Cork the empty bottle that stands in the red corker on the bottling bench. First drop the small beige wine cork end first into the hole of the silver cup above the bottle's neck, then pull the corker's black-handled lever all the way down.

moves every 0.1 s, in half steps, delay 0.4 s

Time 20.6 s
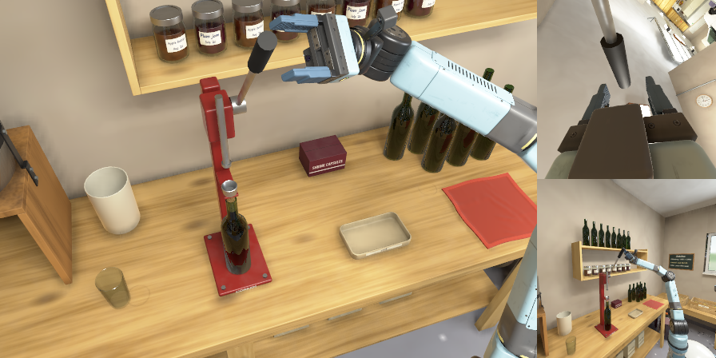C547 R503587393425464444522566428066e636654382

R511502508
hold
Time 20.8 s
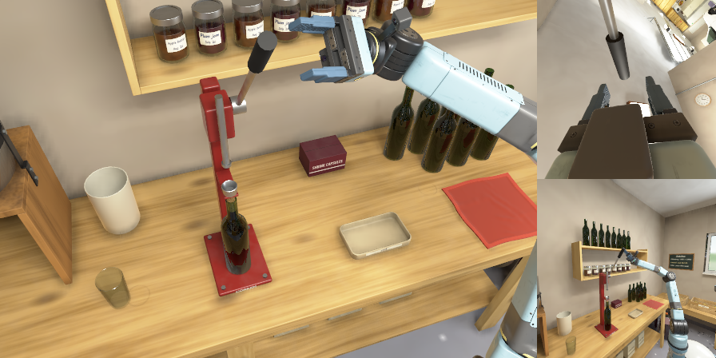C547 R510591398425464444522566428066e643656383

hold
hold
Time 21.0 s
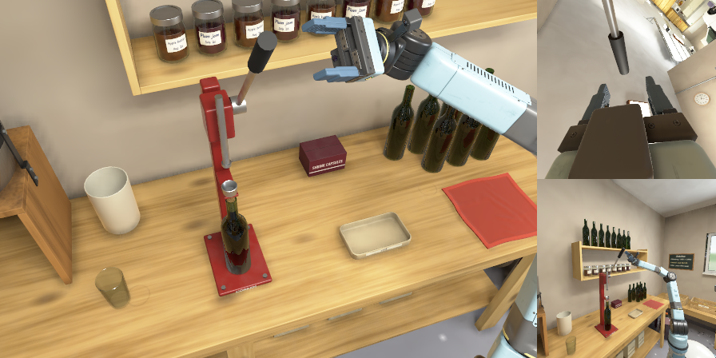C547 R514593401425465444522566428066e647657384

hold
hold
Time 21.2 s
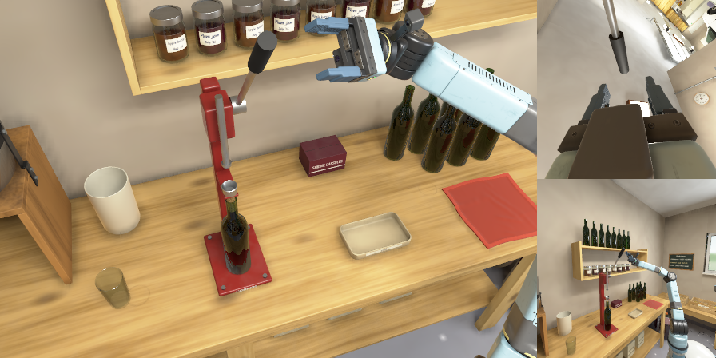C547 R515593401425465444522566428066e647658384

hold
hold
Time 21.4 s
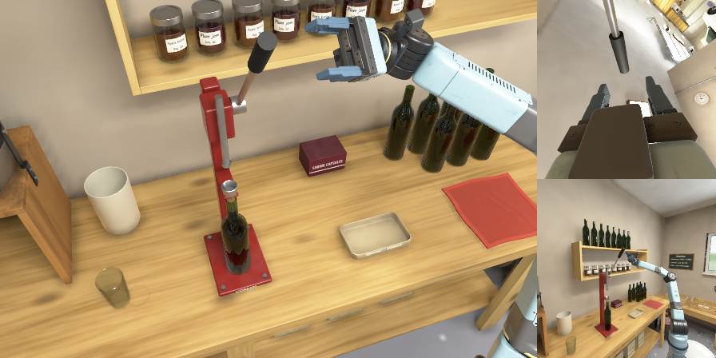C547 R515593401425465444522566428066e648658384

hold
hold
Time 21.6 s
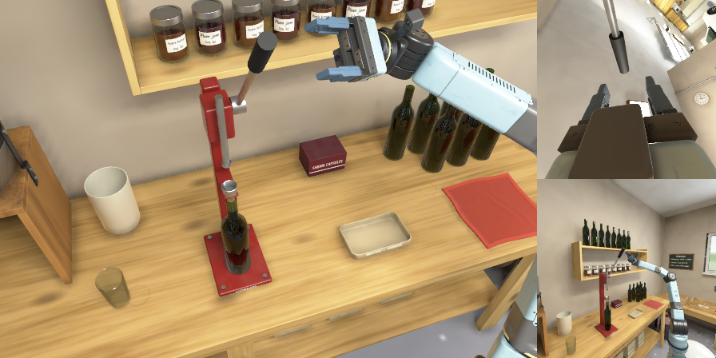C547 R515593401425465444522566428066e647658384

hold
hold
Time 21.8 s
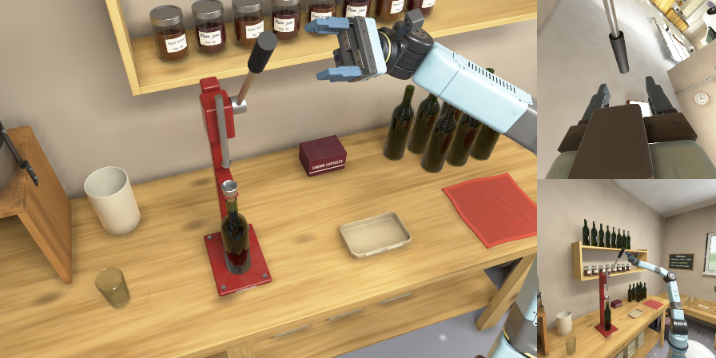C547 R515593401425465444522566428066e647658384

done
